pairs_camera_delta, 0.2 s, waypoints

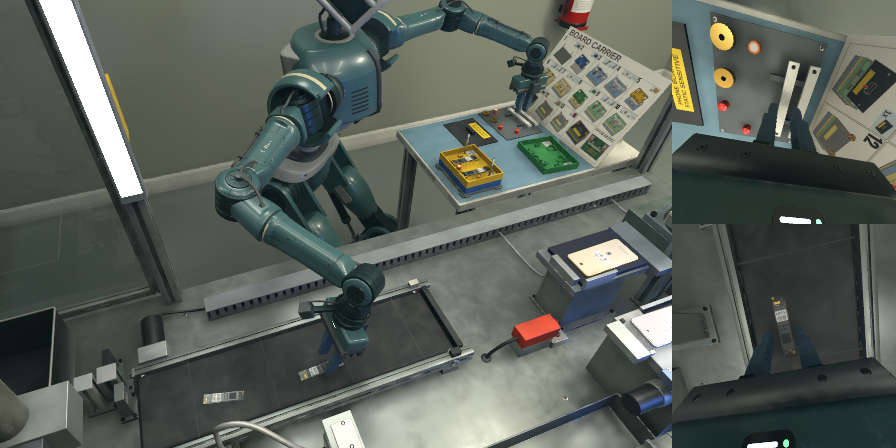R -16 267 963, -31 77 56, -39 -64 66, 32. L 639 -397 1661, 2 73 69, 94 -24 23, 19. Base. Camera 894, -1 -72 -69

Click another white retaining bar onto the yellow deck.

R: position x=+0 y=+0 z=+0 | L: position x=-3 y=+6 z=+4 | base forward=+0 left=+0 turn_left=+0.0
